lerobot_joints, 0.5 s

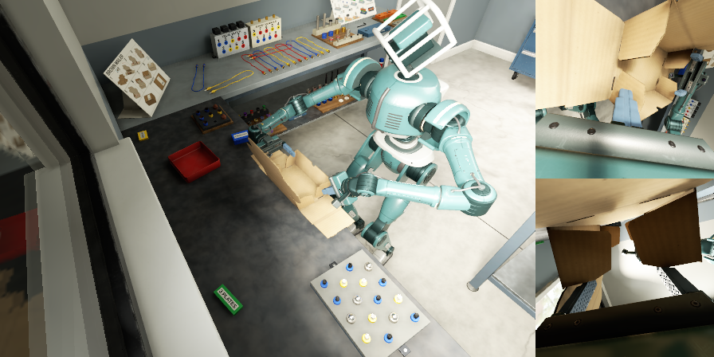R joints 51 35 -46 68 -38 74 -86, 538 -105 987, -5 100 -1, -100 -5 -1, 99. L joints 85 56 -90 106 -68 47 -134, 479 111 956, 17 -70 -69, 4 -70 71, 0. Torso joints 359. Base. Camera 1010 684 1831, -31 -62 -72, -86 51 -6
{"right_j1.pos": 50.8, "right_j2.pos": 35.3, "right_j3.pos": -45.7, "right_j4.pos": 68.3, "right_j5.pos": -37.8, "right_j6.pos": 73.8, "right_j7.pos": -85.8, "right_grip.pos": 90, "left_j1.pos": 85.1, "left_j2.pos": 55.8, "left_j3.pos": -90.0, "left_j4.pos": 106.3, "left_j5.pos": -68.1, "left_j6.pos": 47.0, "left_j7.pos": -134.2, "left_grip.pos": 0, "t1.pos": 358.8, "forward.pos": 0.0, "left.pos": 0.0, "turn_left.pos": 0.0}

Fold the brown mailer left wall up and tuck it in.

{"right_j1.pos": 50.5, "right_j2.pos": 35.2, "right_j3.pos": -46.5, "right_j4.pos": 67.1, "right_j5.pos": -38.7, "right_j6.pos": 74.3, "right_j7.pos": -85.9, "right_grip.pos": 90, "left_j1.pos": 82.2, "left_j2.pos": 77.1, "left_j3.pos": -97.6, "left_j4.pos": 130.0, "left_j5.pos": -100.1, "left_j6.pos": 30.3, "left_j7.pos": -113.4, "left_grip.pos": 1, "t1.pos": 358.9, "forward.pos": -0.1, "left.pos": 0.1, "turn_left.pos": 0.0}
